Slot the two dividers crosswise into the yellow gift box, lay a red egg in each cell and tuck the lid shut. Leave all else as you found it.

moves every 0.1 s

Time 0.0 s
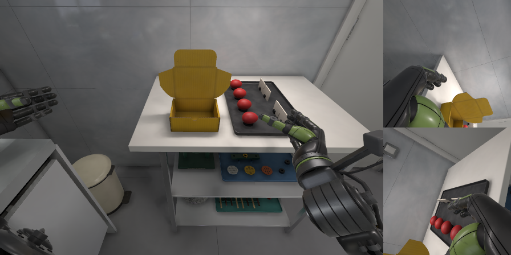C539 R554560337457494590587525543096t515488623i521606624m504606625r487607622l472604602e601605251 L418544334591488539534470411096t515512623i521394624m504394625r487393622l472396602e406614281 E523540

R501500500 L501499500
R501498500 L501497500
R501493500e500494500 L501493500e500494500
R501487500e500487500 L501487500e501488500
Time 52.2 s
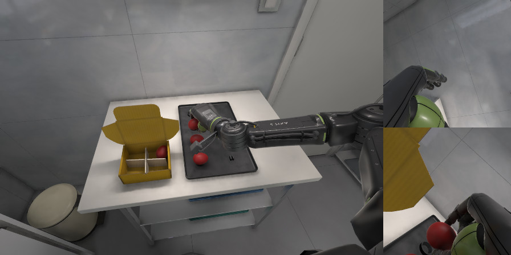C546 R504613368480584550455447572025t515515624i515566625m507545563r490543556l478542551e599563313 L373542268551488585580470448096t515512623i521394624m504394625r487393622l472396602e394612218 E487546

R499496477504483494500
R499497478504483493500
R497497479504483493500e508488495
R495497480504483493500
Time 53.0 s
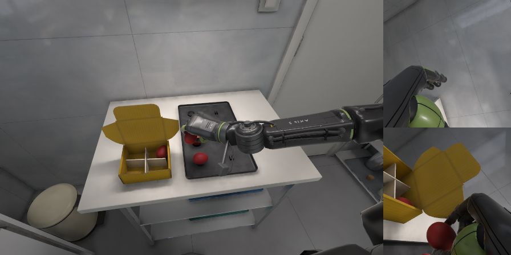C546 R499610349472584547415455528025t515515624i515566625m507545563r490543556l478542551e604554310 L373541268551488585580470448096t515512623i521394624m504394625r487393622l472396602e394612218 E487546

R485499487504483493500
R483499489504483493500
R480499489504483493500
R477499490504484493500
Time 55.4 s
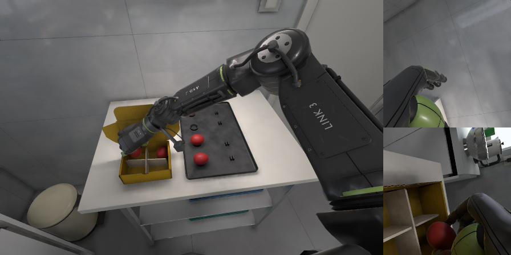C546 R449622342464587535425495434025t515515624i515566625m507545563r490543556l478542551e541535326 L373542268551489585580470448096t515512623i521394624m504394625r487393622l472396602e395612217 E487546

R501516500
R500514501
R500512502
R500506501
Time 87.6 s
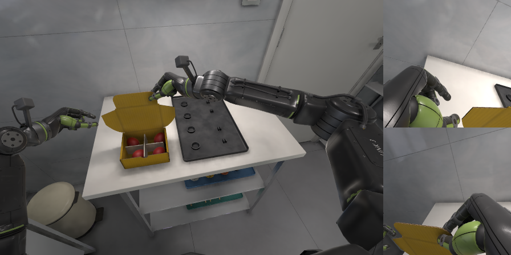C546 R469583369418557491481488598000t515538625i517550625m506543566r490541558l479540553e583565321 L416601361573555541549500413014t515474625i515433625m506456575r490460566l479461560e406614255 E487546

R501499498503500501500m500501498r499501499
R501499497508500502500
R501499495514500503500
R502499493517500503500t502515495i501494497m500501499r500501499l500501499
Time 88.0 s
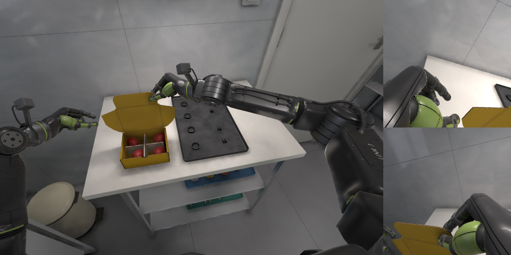C546 R469583369417556498481476595000t515538625i517550625m506544564r490542557l478541551e584570319 L416601361573555541549500413014t515474625i515433625m506456575r490460566l479461560e406614255 E487546

R502500493518501504500
R501501493519501505500
R501502492519500504500
R501502492519500504500
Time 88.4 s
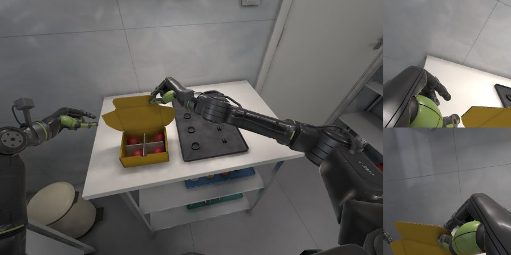C546 R469584366414550513484450585000t516538625i517550625m506545563r490542556l478542551e585584314 L416601361573555541549500413014t515474625i515433625m506456575r490460566l479461560e406614255 E487546

R501503492519500505500
R502504491519500505500
R502506491519500504500
R502508492519500504500
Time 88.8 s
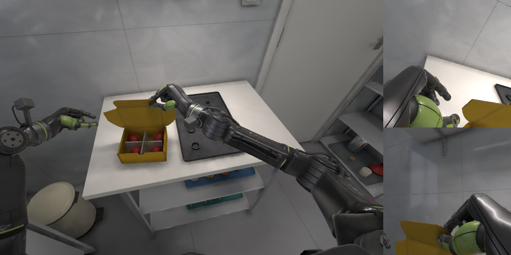C546 R470585363412539525487427567000t516538625i517551625m506545563r490542556l478542551e582601304 L416601361573555541549500413014t515474625i515433625m506456575r490460566l479461560e406614255 E487546

R502510493519501504500
R501513494519501504500
R501516496519500504500
R501519499519500504500
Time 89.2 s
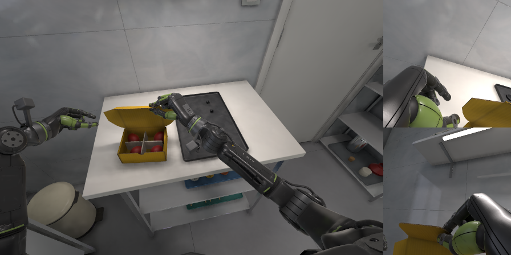C546 R470588361410527534491412546000t516539625i517551625m506545563r490542556l478542551e570618288 L416601361573555541549500413014t515474625i515433625m506456575r490460566l479461560e406614255 E487546

R501519501517500504500
R501518503514500503500
R500513504510501502500
hold
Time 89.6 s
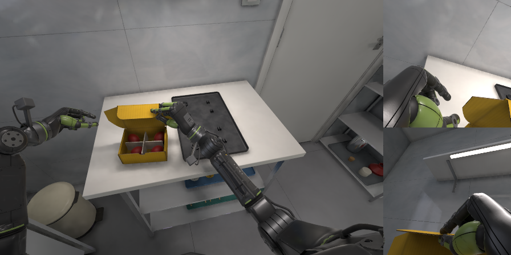C546 R470595362409514539495403524000t514540625i517552626m506545563r490542556l478542551e557625280 L416601361573555541549500413014t515474625i515433625m506456575r490460566l479461560e407614256 E487546

R501503501
hold
R501502500499500500500
Re497500499
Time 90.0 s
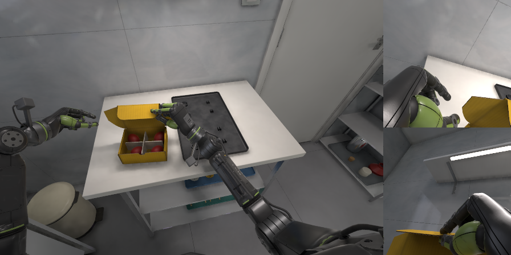C546 R470596362409512540496402521000t513540624i517552626m506545563r490542556l478542551e556625280 L416601361573555541549500413014t515474625i515433625m506456575r490460566l479461560e406614256 E487546

hold
Rt506514495i502492496r500501500
hold
R501499500496500499500t503507498i500496499
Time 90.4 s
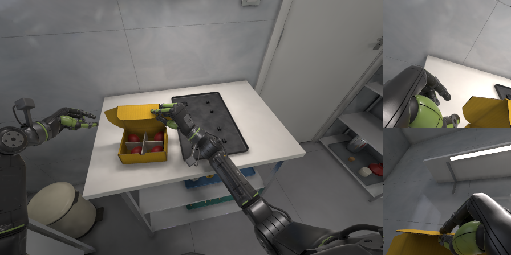C546 R470596362409513540496403522000t514540625i518552626m506545563r490543556l478542550e555625279 L416601361573555541549500413014t515474625i515433625m506456575r490460566l479461560e406614255 E487546

R501494497490500497500t499500500i499500500r500499500
R501490496486500496500t499498500i499502501
R501488497483500497500t500496500i499504501
R501487499482500497500t501490499i498512500m500499503r500499502l500499501
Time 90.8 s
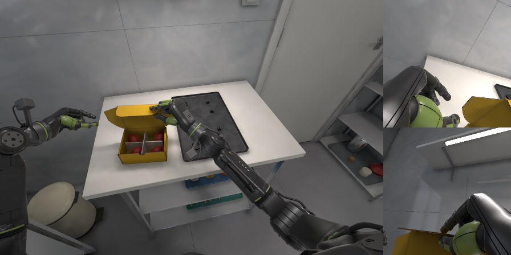C546 R470592361410525536492410543000t513536625i516556627m506545563r490542556l478542550e566622284 L416601361573555541549500413014t515474625i515433625m506456575r490460566l479461560e406614255 E487546

R500486501482499497500t502487500i498520499m500499507l500499503
R501487503482499496500t502491500i499516497m500500505r500499506l501497504
R505489504482500496500t501496500i500505499m500500502r500499504l501499505
R512490504482501496500i500497500m500500502
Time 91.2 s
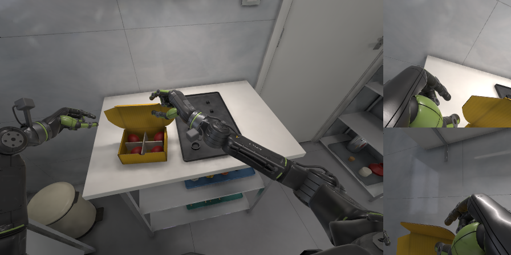C546 R471588362411538527488426566017t515526624i515571625m506544568r490540562l479539556e581606299 L416601361573555541549500413014t515474625i515433625m506456575r490460566l479461560e406614255 E487546

R521491505483500495500i500495501r500500502l500500502
R525493507483500496500m500500502r500500502l500500502e532450518
R524497509482501498500t500501500m500500502r500500502e526457512
R521501509483504499500m500500502r500500502l500500502
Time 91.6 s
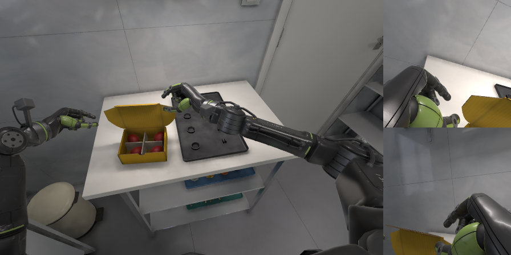C546 R481586366413547516487447583014t515526624i515568626m507544571r490540564l478539558e594586307 L416601361573555541549500413014t515474625i515433625m506456575r490460566l479461560e406614255 E487546

R518504508484506499500m500500502r500500502
R516506508484508500500m500500502r500500502
R515508508485509500500m500500502
R514509508485509500500
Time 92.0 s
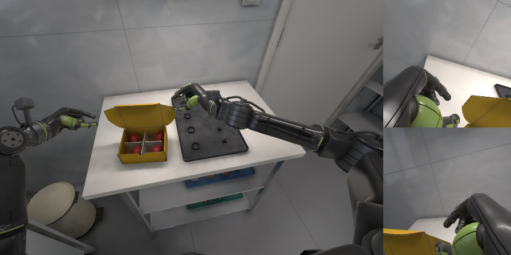C546 R489590369415551515498468595014t515526624i515568626m507544573r490540566l478539559e598580307 L416600361573555541549500413014t515474625i515433625m506456575r490460566l479461560e406614255 E487546

R512511508485509500500
R511513508485509500500
R510516507484509500500e499494503
R508517506486508500500e498495504
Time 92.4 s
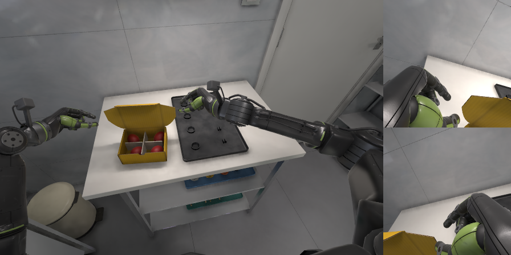C546 R493597373417554514512492599014t515527624i515568626m507544574r490540566l478539559e599578308 L416601361573555541549500413014t515474625i515433625m506456575r490460566l479461560e406614255 E487546

R505515505489506500500
R502511502492504500500
R501503500
hold
hold
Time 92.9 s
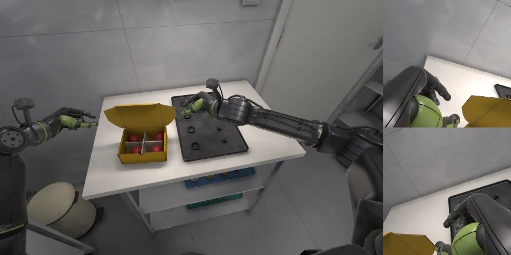C546 R494601374418555513517501599014t515527624i515568626m507544574r490540566l478539559e598577309 L416600361573555541549500413014t515474625i515433625m506456575r490460566l479461560e406614255 E487546

hold
R500499498501503500500 L501497506500503500500
R500499496501506501500 L501495514501506500500
R499500496500506501500 L501494515501507500500
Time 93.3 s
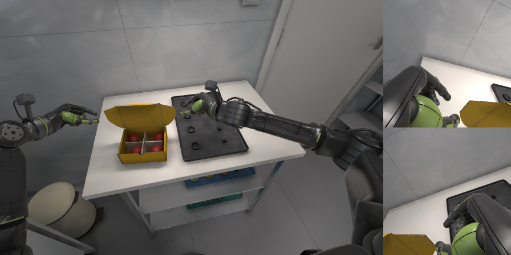C546 R494601373418554518522500598014t515527624i515568626m507544574r490540566l478539559e597579308 L416599365575554537544500410014t515474625i515433625m506456575r490460566l479461560e406612259 E487546

R499499497501505500500 L501495512500505500500
R500499497501504500500 L501497507500503500500
hold
hold
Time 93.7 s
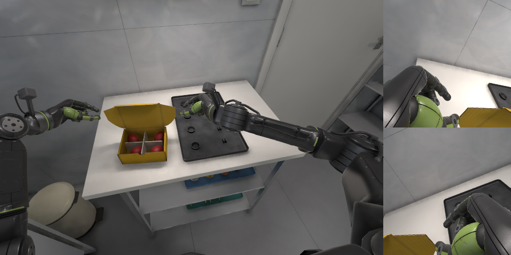C546 R494601373419554522526500596014t515527624i515568626m507544574r490540566l478539559e596581308 L416599367577554534540500408014t515474625i515433625m506456575r490460566l479461560e405609263 E487546

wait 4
R500499499
hold
hold
R491499499t500505500i500493500 L509499499t500493500i501505500
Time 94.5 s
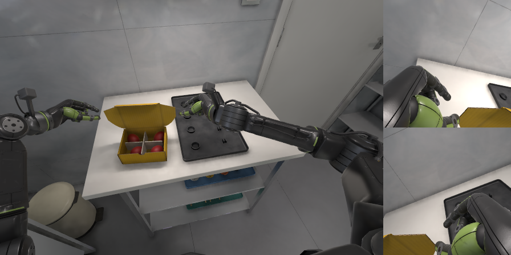C546 R494601373419554522526500597014t515527624i515568626m507544574r490540566l478539559e596581308 L416599367577554534541500409014t515474625i515433625m506456575r490460566l479461560e405609263 E487546

R483499498 L517499500
R481499497t500505500i501493500 L519499501t500494500i500506500
R484499498t500504500i501493500 L517498501t500494500i500505500
R485499498t500504500i501493500 L516498500500499500500t500495500i500505500
